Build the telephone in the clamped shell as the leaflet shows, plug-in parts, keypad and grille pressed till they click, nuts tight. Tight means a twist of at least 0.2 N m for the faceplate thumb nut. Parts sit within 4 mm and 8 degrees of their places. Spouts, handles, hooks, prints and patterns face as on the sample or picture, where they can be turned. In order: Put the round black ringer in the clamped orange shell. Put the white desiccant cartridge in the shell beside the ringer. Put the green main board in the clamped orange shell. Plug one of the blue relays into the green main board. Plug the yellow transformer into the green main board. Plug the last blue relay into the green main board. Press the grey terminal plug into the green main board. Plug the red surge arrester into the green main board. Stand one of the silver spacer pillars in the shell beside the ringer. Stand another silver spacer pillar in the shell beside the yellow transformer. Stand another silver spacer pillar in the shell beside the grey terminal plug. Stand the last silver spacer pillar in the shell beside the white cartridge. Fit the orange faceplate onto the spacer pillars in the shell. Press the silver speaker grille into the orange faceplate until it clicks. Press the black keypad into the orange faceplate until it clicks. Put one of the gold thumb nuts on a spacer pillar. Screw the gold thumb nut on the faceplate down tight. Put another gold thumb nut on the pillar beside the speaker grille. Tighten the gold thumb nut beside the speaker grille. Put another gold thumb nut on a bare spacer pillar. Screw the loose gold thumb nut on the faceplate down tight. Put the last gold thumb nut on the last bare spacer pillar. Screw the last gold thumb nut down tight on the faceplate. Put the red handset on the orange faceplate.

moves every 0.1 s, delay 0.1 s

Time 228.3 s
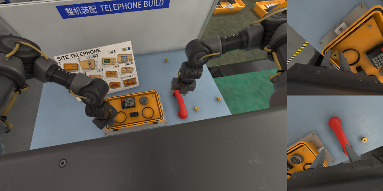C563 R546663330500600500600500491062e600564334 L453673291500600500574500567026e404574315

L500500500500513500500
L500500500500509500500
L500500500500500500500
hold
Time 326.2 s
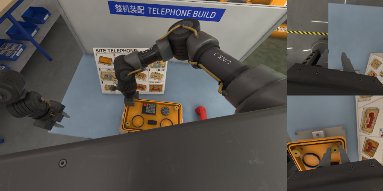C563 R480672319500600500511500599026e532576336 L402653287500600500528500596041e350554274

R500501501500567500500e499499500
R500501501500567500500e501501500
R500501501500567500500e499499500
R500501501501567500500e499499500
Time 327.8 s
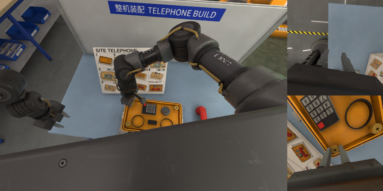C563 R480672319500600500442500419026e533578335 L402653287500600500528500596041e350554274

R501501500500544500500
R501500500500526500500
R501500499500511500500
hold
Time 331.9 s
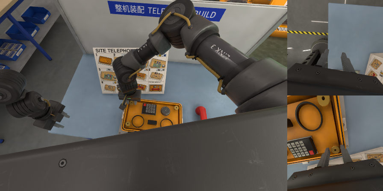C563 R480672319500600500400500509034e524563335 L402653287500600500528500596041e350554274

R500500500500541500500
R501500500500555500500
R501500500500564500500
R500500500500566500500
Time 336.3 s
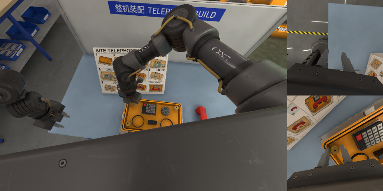C563 R480672319500600500595500468034e527566336 L402653287500600500528500596041e350554274

R500500500500433500500e500499500
R500500500500434500500e500500500
R500499500500434500500e499498500
R500500500500434500500e500500500
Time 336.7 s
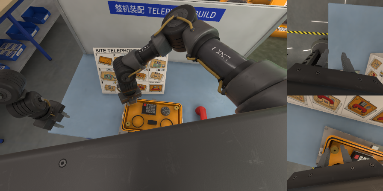C563 R480672319500600500579500562034e527566336 L402653287500600500528500596041e350554274

R501500500500434500500e500500500
R500500500500433500500e500500500
R500499500500433500500e500501500
R500499500500433500500e500499500
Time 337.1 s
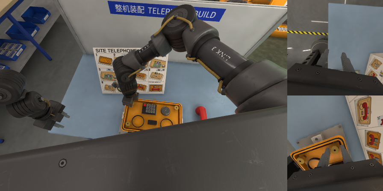C563 R480672319500600500502500600034e526566336 L402653287500600500528500596041e350554274

R500500500500433500500e500500500
R501500500500434500500e501502500
R500500500500434500500
R500500500500435500500
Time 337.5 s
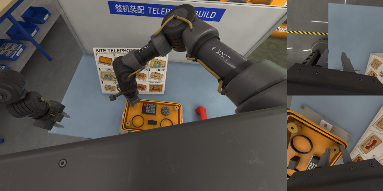C563 R480672319500600500424500565034e526566336 L402653287500600500528500596041e350554274

R500500500500445500500
R500499500500459500500
R500499499500477500500
hold
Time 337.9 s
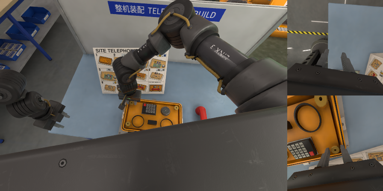C563 R480672319500600500400500508034e524562335 L402653287500600500528500596041e350554274

R501500500
hold
hold
R500500500500512500487
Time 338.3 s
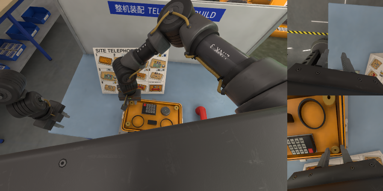C563 R480672319500600500400500500034e523561335 L402653287500600500528500596041e350554274

R500500499500526500500
R500500500500544500500
R500500500500556500500
R501500500500564500500
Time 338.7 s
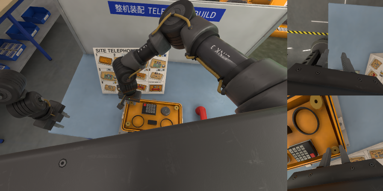C563 R480672319500600500408500539026e526566336 L402653287500600500528500596041e350554274

R501500500500566500500
R501500500500567500500
R501500500500566501500
R501500500500566501500
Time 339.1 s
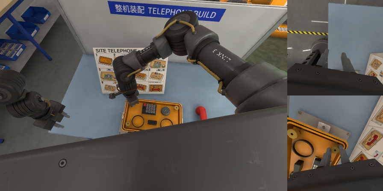C563 R480672319500600500471500596026e530573336 L402653287500600500528500596041e350554274

R501501500500567500500
R500501500500567500500e502510498
R500501500500567500500e499503499
R500501500500567500500e498498500
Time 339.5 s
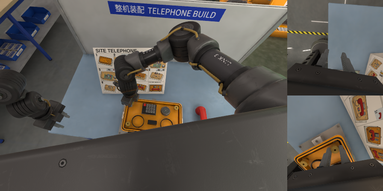C563 R480672319500600500546500589026e532577335 L401653287500600500528500596041e350554274

R500501501500567500500e500500500
R500501501500566500500e500500500
R501501501500566500500e499500500
R501501501500567500500e500501500
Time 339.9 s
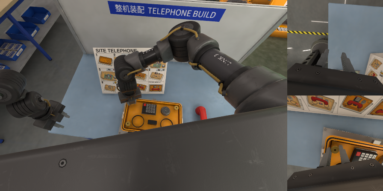C563 R480672319500600500600500509026e532577336 L402653288500600500528500596041e350554274

R501501501500567500500e500500500
R501501501500566500500e500503499
R501501501500566500500e499499500
R501501501500567500500e501502500
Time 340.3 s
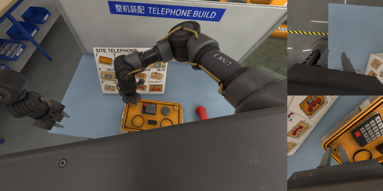C563 R480672319500600500578500437026e532577335 L402653288500600500528500596041e350554274

R501501501500567500500e499499500
R501501500500567500500e501501500
R501501500500567500500e499498500
R501501500500566500500
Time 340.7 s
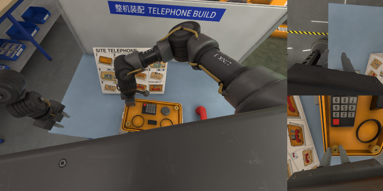C563 R480672319500600500500500400026e532577335 L402653288500600500528500596041e350554274

R501501500500565500500
R501501500500554500500e504510498
R501501500500540500500e500497501
R501501500500522500500
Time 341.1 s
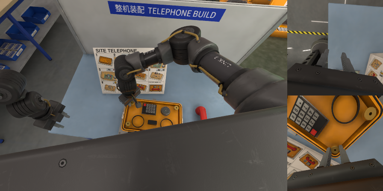C563 R480672319500600500422500437026e533580335 L402653287500600500528500596041e350554274

hold
R501501500500502500500
hold
hold
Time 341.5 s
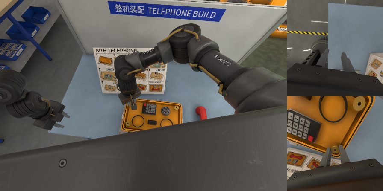C563 R480672320500600500414500449026e533579335 L402653287500600500528500596041e350554274

R501501500500489500510
R501501500500477500508
R501500500500459500500e494488502
R500500500500444500500
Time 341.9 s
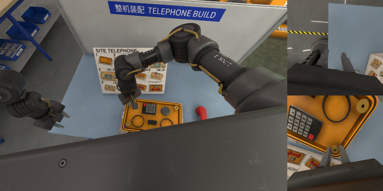C563 R480672320500600500421500438033e533578335 L402653288500600500528500596041e350554274

R500499500500435500500
R500500499500433500500e490481501
R500499499500433500500
R500499500500434500500
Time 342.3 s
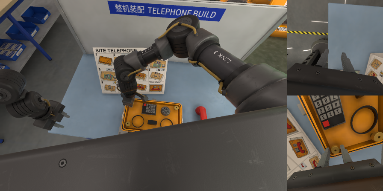C563 R480672319500600500500500400034e529570336 L402653287500600500528500596041e350554274

R500500500500434500500e493488500
R500500500500434500500e493493499
R500500500500433500500e499498500
R501499500500433500500e499499500
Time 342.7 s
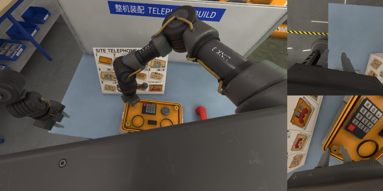C563 R480672319500600500577500436034e527566336 L402653287500600500528500596041e350554274

R501500500500434500500e500500500
R500500500501434500500e501502500
R500500500500434500500e500499500
R500500500500433500500e500501500
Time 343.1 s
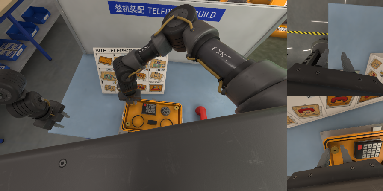C563 R480672319500600500598500519034e527567336 L402653287500600500528500596041e350554274

R500499500500433500500e499499500
R500500500500434500500e500500500
R500500500500434500500e500500500
R500500500500434500500e501502500
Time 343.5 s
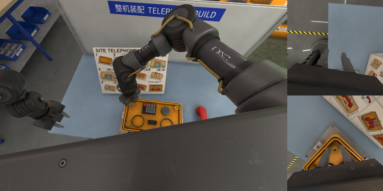C563 R480672319500600500547500588034e526566336 L402653287500600500528500596041e350554274

R500500500500433500500e500501500
R501500500500433500500e500500500
R501500500500434500500e499498500
R500500500500436500500e501501500
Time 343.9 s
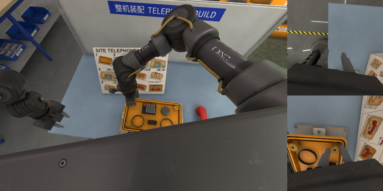C563 R480672319500600500461500592034e527566336 L402653287500600500528500596041e350554274

R500500500500448500500
R500500500500463500500
R500499500500480500500
hold
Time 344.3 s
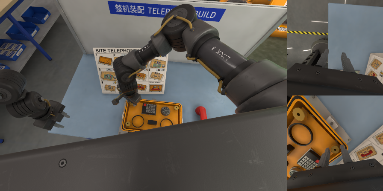C563 R480672319500600500414500551034e526565336 L401653287500600500528500596041e350554274

hold
hold
R501500500500512500482
R501500500500526500500
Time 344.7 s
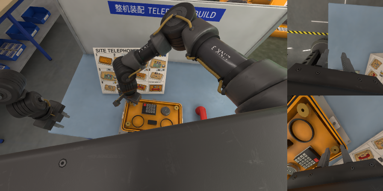C563 R480672319500600500413500549034e526565336 L402653287500600500528500596041e350554274

R500500500500544500500
R500500499500557500500
R500500499500564500500
R500500500500566500500
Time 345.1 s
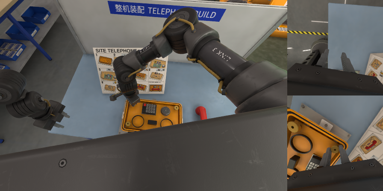C563 R480672319500600500457500590026e529571336 L402653287500600500528500596041e350554274

R500500500500567500500
R499500500500567500500
R499500500500566501500e504509499
R500500501501566501500e501502500
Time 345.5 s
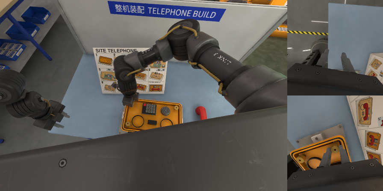C563 R480672319501600500542500591026e532577335 L402653287500600500528500596041e350554274

R500501501501567500500e500499500
R500501501500564500500e501501500
R500500501500554500500e499498500
R500500501500542500500
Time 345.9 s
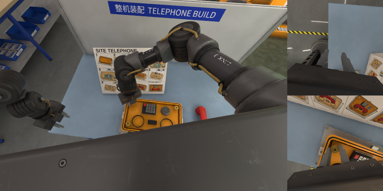C563 R480672319500600500593500536026e532577335 L402653288500600500528500596041e350554274

R500500501500532500500
R501500501500527500500e502503500
R501500502500524500500
R501500502501524500500e499493502
